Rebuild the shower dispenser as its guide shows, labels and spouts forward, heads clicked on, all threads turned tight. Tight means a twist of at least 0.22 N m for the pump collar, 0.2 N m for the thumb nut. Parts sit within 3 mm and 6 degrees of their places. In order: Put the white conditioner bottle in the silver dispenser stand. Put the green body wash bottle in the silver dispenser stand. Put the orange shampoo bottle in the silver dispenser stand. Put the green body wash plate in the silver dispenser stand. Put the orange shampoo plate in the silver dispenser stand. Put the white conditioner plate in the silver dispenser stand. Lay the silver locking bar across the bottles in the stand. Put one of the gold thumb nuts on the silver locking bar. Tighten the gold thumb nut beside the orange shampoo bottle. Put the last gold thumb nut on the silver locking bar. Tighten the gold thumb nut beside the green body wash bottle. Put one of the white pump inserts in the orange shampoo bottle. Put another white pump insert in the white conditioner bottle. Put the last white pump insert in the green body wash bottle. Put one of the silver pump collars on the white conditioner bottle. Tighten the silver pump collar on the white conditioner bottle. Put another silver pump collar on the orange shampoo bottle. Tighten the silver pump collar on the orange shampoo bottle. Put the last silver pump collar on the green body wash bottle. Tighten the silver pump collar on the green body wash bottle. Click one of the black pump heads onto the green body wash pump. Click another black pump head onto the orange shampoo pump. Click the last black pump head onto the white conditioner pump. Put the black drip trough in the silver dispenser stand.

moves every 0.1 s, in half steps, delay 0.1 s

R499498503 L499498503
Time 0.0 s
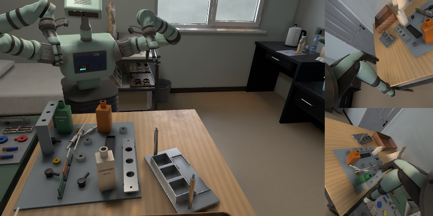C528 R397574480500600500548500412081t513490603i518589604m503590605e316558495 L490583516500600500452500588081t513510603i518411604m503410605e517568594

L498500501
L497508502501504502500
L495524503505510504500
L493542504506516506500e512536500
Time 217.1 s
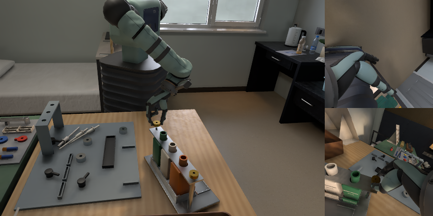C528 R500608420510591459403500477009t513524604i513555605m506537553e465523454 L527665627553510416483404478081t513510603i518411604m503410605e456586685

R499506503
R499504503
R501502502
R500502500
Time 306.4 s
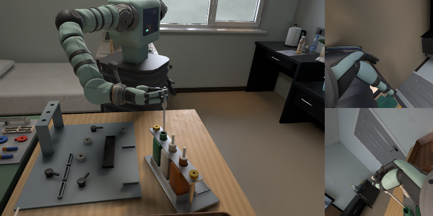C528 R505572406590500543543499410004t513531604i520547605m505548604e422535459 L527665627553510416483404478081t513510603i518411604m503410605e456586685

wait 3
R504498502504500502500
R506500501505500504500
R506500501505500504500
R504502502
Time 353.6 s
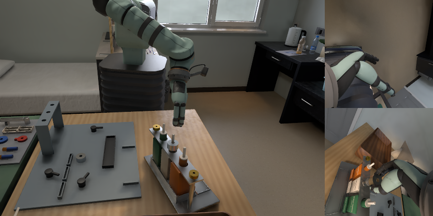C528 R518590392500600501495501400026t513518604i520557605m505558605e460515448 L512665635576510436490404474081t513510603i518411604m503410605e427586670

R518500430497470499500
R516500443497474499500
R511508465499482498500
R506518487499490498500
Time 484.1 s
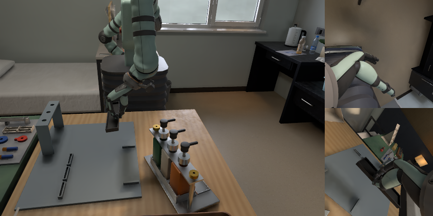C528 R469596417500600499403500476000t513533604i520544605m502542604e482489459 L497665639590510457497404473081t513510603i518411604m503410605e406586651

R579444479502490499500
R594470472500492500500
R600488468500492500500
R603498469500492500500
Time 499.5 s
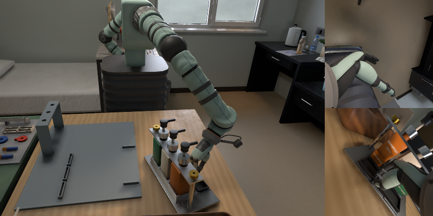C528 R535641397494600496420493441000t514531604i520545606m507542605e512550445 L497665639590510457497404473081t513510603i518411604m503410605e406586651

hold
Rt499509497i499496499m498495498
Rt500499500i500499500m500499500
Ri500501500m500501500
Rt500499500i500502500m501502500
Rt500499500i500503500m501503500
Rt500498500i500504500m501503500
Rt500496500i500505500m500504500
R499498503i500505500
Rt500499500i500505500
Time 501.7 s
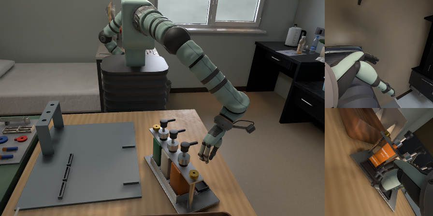C528 R547628403494600496420493441012t513527604i520552605m506552605e515543446 L497665639590510457497404473081t513510603i518411604m503410605e406586651

R525486513
R514490508
R506492506
hold
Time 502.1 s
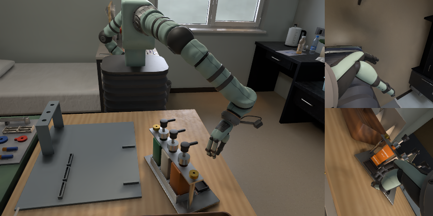C528 R551626404494600496420493441012t513527604i520552605m506552605e517542447 L497665639590510457497404473081t513510603i518411604m503410605e406586651

hold
hold
hold
hold
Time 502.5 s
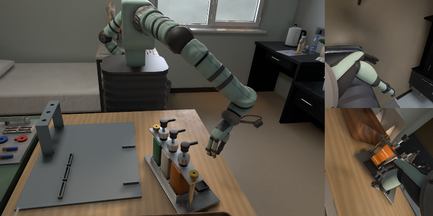C528 R551626404494600496420493441012t513527604i520552605m506552605e517542447 L497665639590510457497404473081t513510603i518411604m503410605e406586651

hold
hold
hold
hold
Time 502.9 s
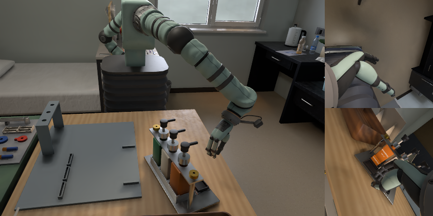C528 R551626404494600496420493441012t513527604i520552605m506552605e517542447 L497665639590510457497404473081t513510603i518411604m503410605e406586651

done
